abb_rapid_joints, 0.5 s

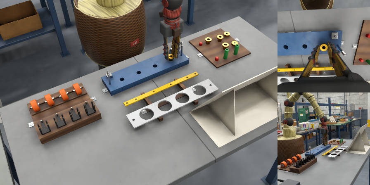R joints 4 9 35 106 0 30 10, 494 -30 63, 0 0 -100, 24 97 0, 30. Torso joints 252. Camera 1237 -832 992, -53 43 -73, 67 74 -5
MoveAbsJ [3.9,8.6,34.7,106.4,0.2,30.2,10.0], vmax, fine, tool0;
g_MoveTo 29.9;
Set_torso [252.3];

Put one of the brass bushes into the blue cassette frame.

MoveAbsJ [3.9,9.7,35.5,106.0,0.2,28.8,10.0], vmax, fine, tool0;
g_MoveTo 20.3;
